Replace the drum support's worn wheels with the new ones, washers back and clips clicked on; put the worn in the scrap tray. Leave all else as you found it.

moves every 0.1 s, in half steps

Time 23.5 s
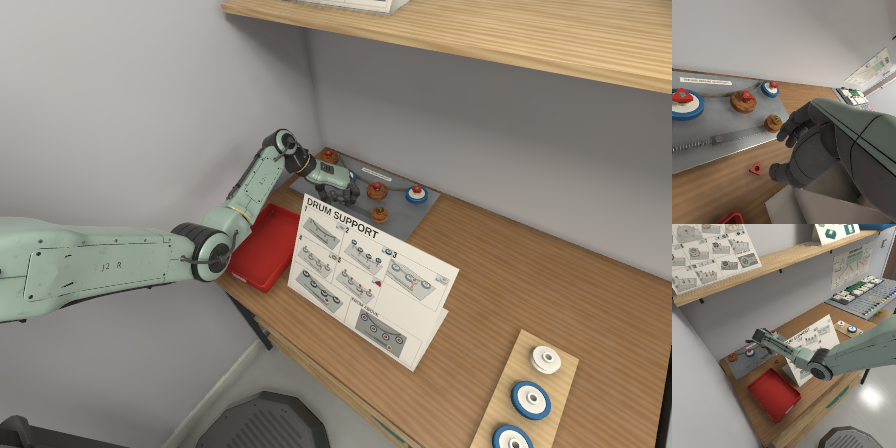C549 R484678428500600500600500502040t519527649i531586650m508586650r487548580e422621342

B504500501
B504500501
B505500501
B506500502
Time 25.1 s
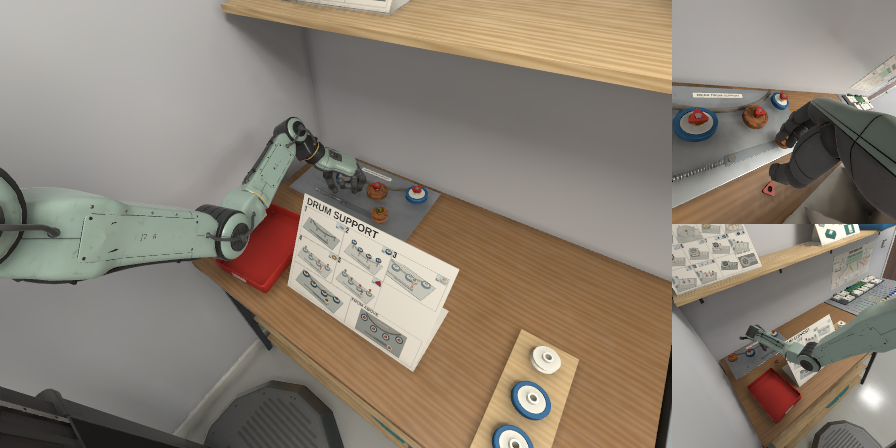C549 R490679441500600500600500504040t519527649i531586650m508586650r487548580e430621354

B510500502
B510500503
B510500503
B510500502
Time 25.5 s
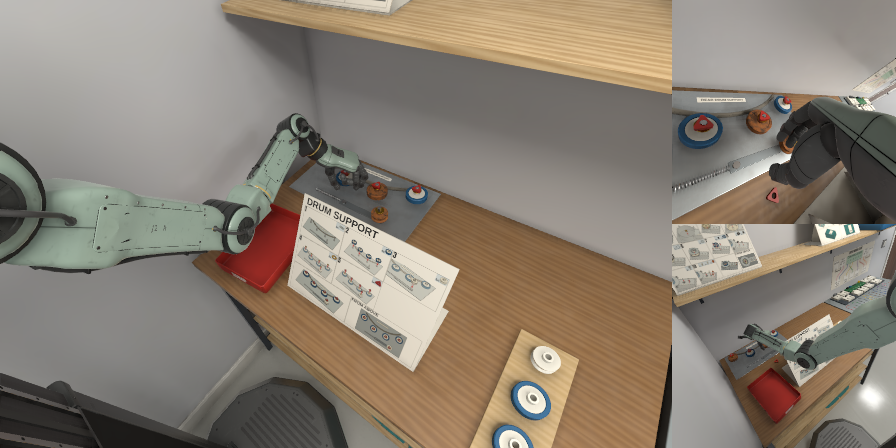C549 R491679445500600500600500505040t519527649i531586650m508586650r487548580e432621357

B509500502
B508500502
B508500502
B508500502
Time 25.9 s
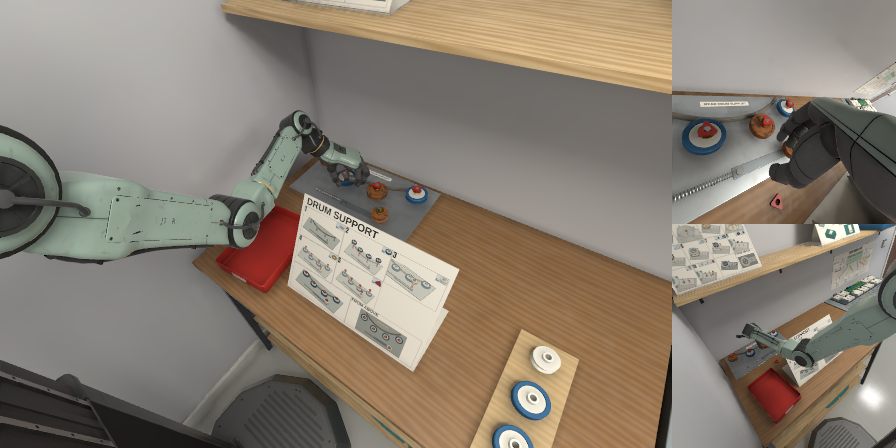C549 R493678448500600500600500505040t519527649i531586650m508586650r487548580e434621361

B506500502
B505500501
B505500501
B504500501
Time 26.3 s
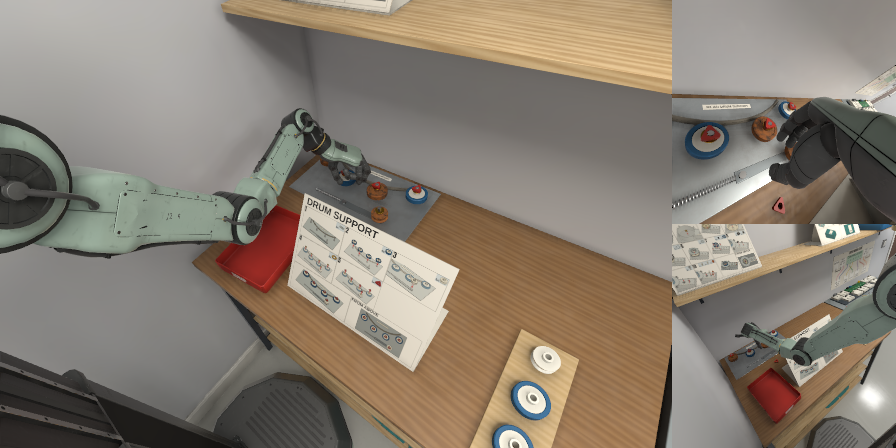C549 R493679451500600500600500506040t519527649i531586650m508586650r487548580e435621363

B503500501
B502500500
hold
hold
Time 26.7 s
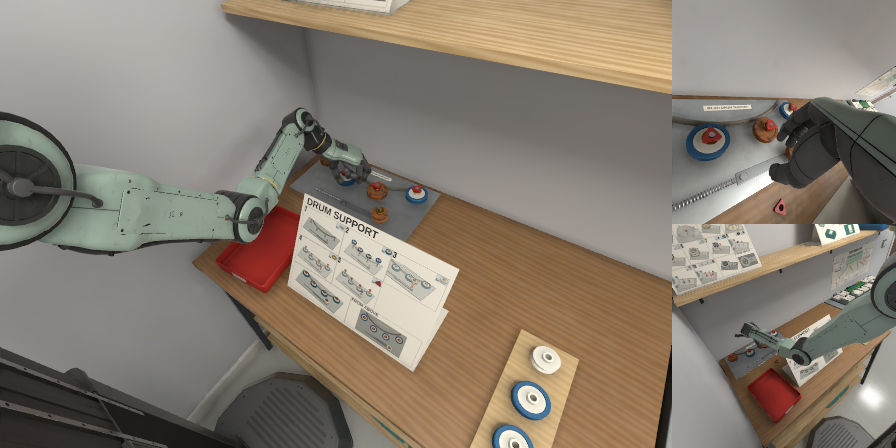C549 R494679451500600500600500506040t519527649i531586650m508586650r487548580e436621364

hold
hold
hold
hold
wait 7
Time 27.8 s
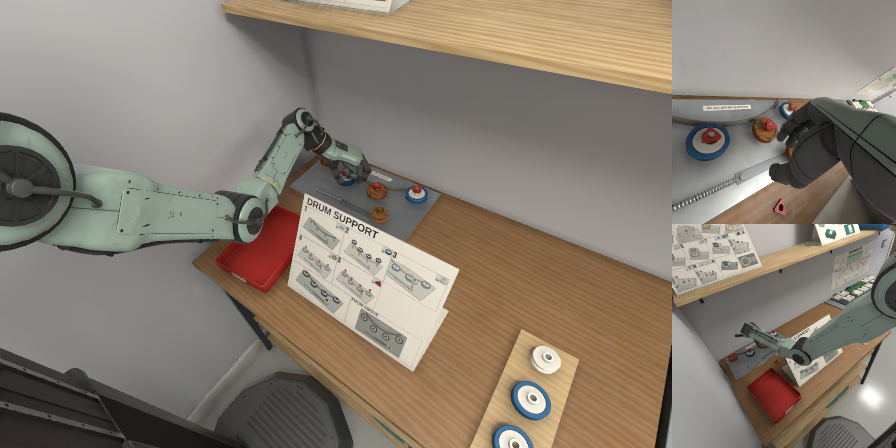C549 R494679451500600500600500506040t519527649i531586650m508586650r487548580e436621363

hold
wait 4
R504500501500494500500
R510502504500488500500
R519502506500482500500
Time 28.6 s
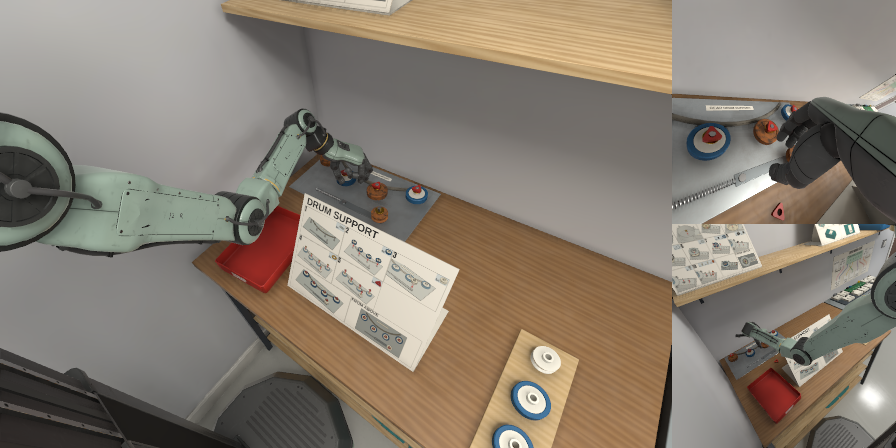C549 R495679452500600500599500512040t519527649i531586650m508586650r487548580e436621363

R525500508500476500500
R528498511500470500500
R530498511502468501500
R530498511503468500500
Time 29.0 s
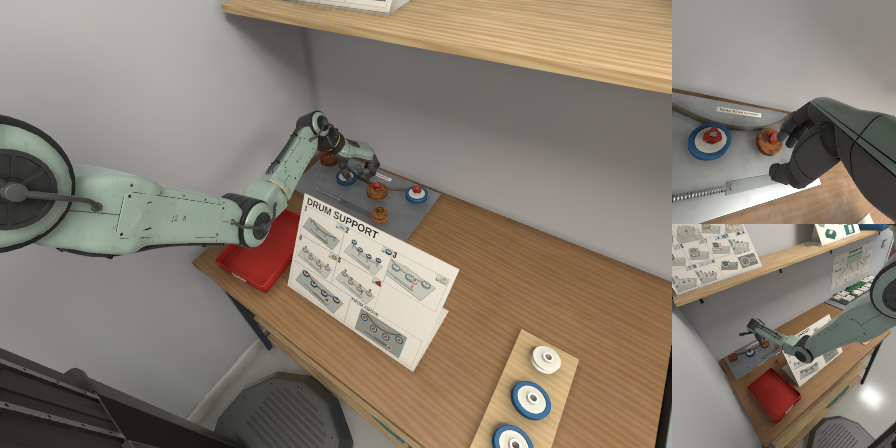C549 R502679454500600500594500535040t519527649i531586650m508586650r487548580e440621361

R530496511501468498500
R530496511500468500500
R529496512502466501500
R532498512503466500500
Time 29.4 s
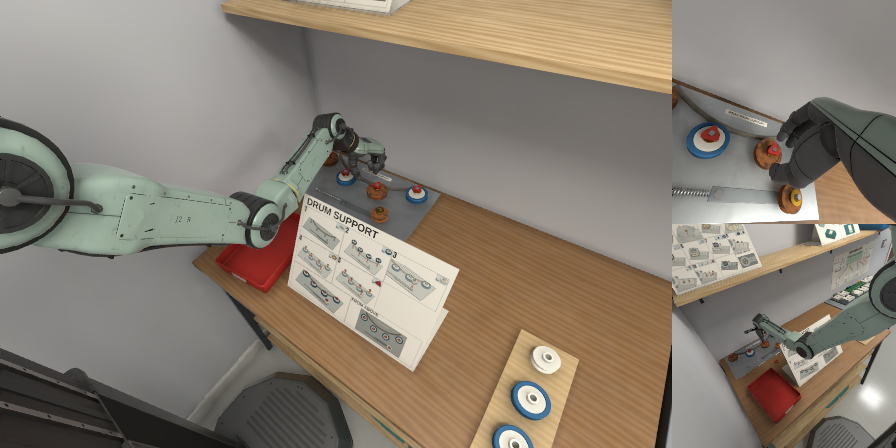C549 R507678456500600499584500555040t519527649i531586650m508586650r487548580e445620360

R530500511503468500500
R529504509502470501500
R529508509500472500500
R522520508500476500500
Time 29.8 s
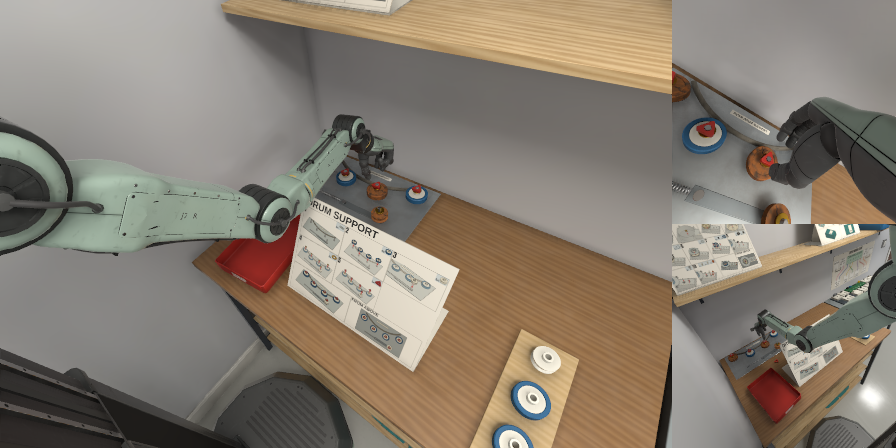C549 R515679459500600499567500575040t519527649i531586650m508586650r487548580e451617361

R514534505502482501500
R509536502
R503530500501498498500
R499516502
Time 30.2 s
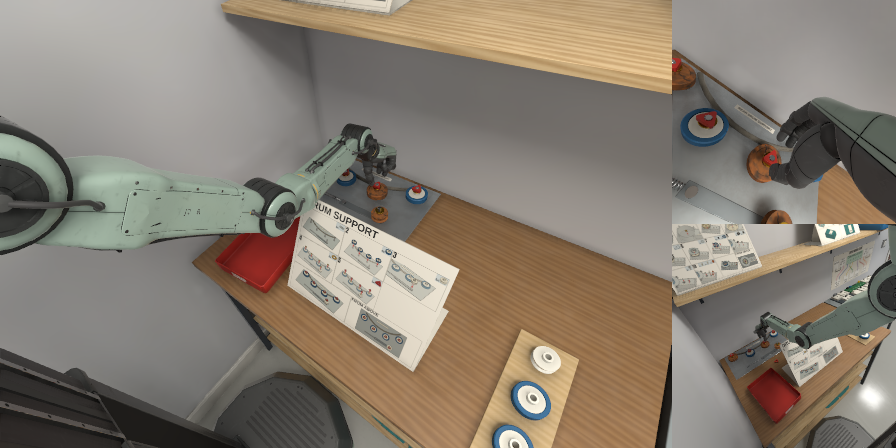C549 R516687460500600500562500579040t519527649i531586650m508586650r487548580e454614363

R497506500500500500500
hold
hold
hold
R500510500500502500500
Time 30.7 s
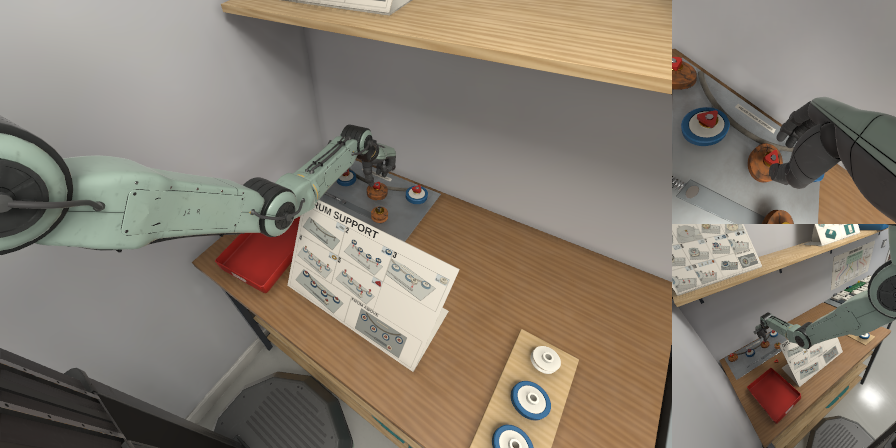C549 R516687460500600500562500579040t519527649i531586650m508586650r487548580e454614363

R500520500
R500526500500502500500
R498528499
R498526499
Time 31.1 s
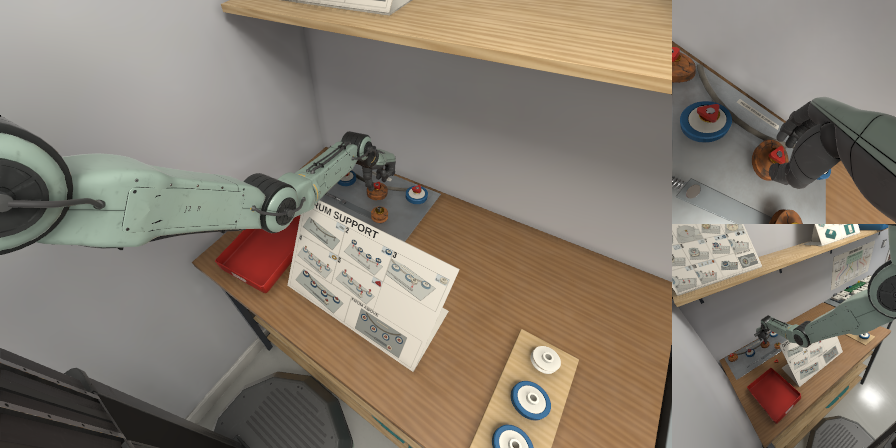C549 R516693460500600499563501578040t519527649i531586650m508586650r487548580e455613364

R500520500
R500510500
hold
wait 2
Rt500504500i500497500m500496500
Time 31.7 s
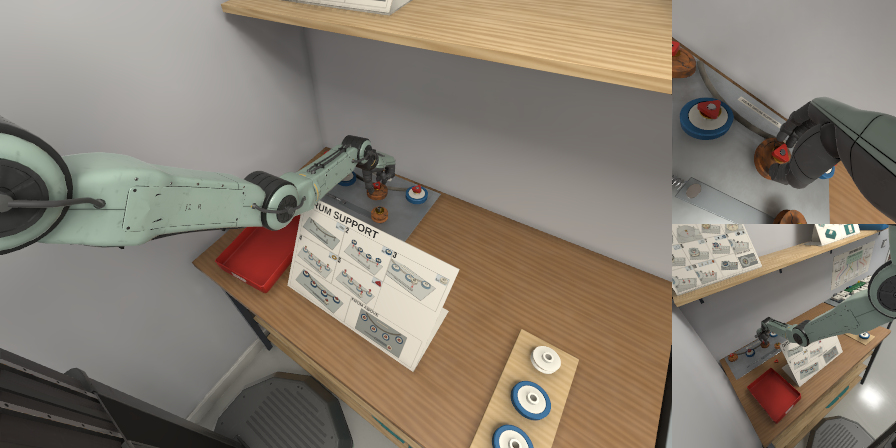C549 R516695460500600500563500578040t519527649i531586650m508586650r487548580e455612365

Rt500506500i500495500m500495500
Rm500495500
Rt500505500i500495500m500495500
Rt500504500i500495500m500495500
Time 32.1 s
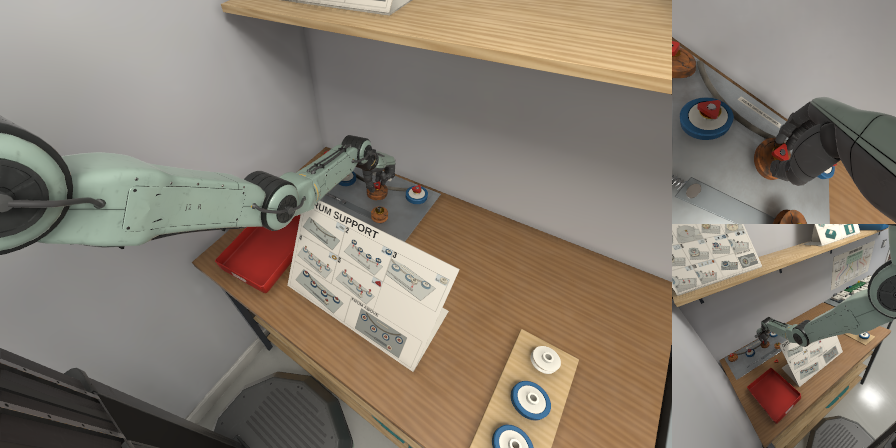C549 R516695460500600500563500578028t520533649i531580650m508580650r487548580e455612365

Rt500504500i500495500m500495500
Rt500504500i500495500m500499500
Rt500504500i500495500
Rt500504500i500495500
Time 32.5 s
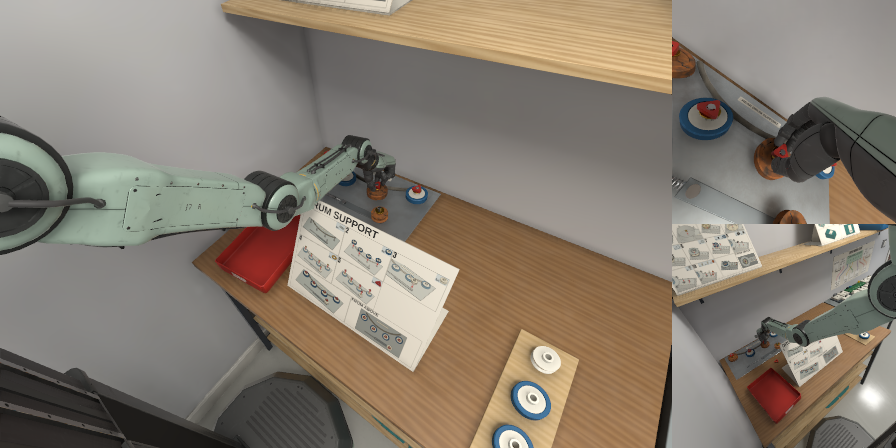C549 R516695460500600500563500578020t520537649i531575650m508577650r487548580e455612365

Rt500501500i499499500m500498500
Rt500506498i499497498m500495498r500500499
Rr500500497
Rt501507498i499495499m500494498
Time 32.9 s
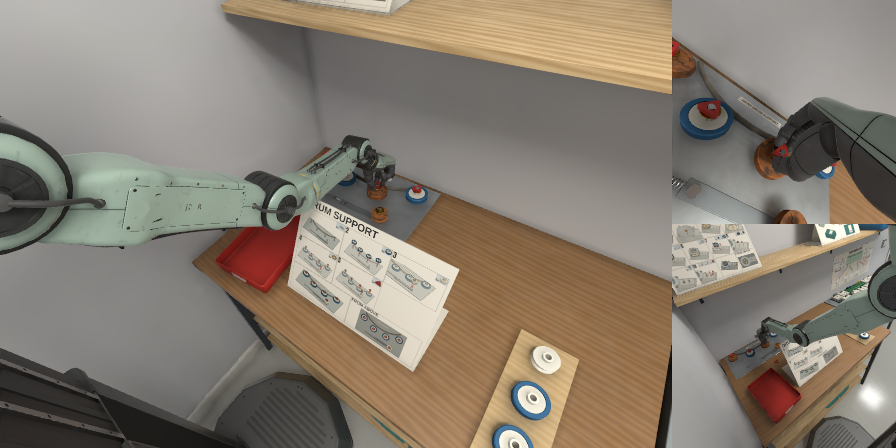C549 R516695460500600500563500578017t519539648i531574649m508576650r487549579e455612365

Rt501508498i499494499r500500497
R500498500500508500500t501509498r500501497
R500496500500518500500t501510497m500494498r500501497
R500494500500524500500t501511497i499494498m500493498r500501497
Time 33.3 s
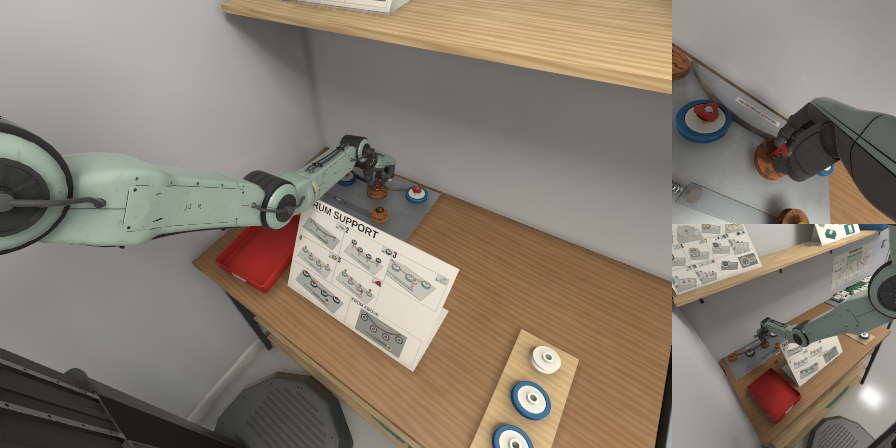C549 R516695460500600500568501573015t519540648i531573650m508576650r487549575e455612365

R500492500501528498500
R500490500501528498500t503512497i499493498r500500498
R500496500500526500500t502514496m500493497
R502498501498526499500t502515496i498492498
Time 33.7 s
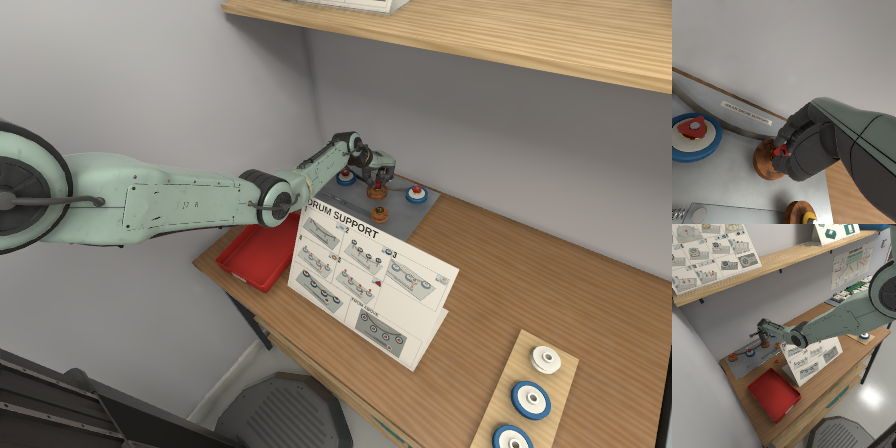C549 R516693460500600501582500558014t520540648i531572650m508574650r487550572e452612367

R500500500498528499500t501515495i498491497m499492496
R500500500500522500500t502516495m499492497
R500498500t502517495i498491497r500501499
Rt502518494i498491497m500492497
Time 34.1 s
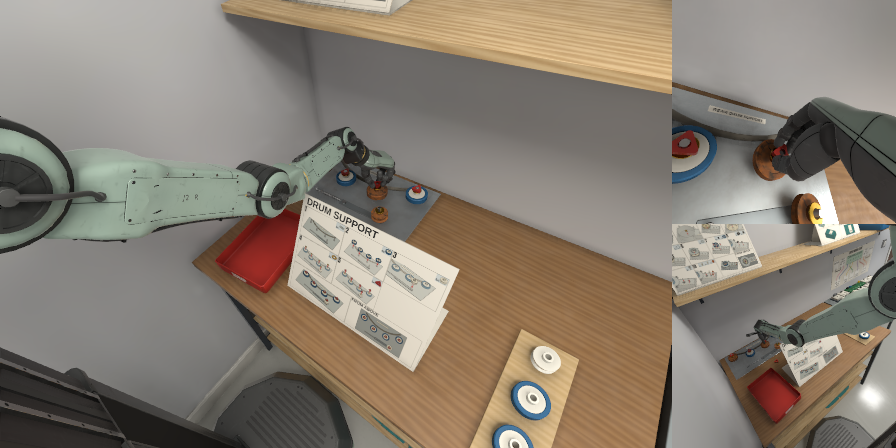C549 R516693460500600501590500545013t520541648i531572650m507574649r487550572e452609370

Rt502519494i498490497m500491497r500501498
Rt502520493m500491496r500501498
Rt501515495i498492497m500493497r500501497
Rt501511497i499494498m500495498
